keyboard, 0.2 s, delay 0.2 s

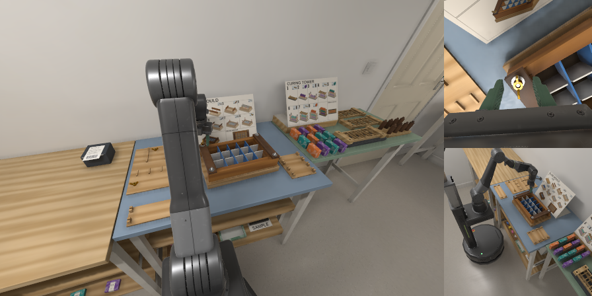R -106 519 695, 0 100 0, 98 0 -17, 50. Base. Camera 1490, 0 62 78, 100 0 0

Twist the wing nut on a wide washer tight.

> a12 r5 s12
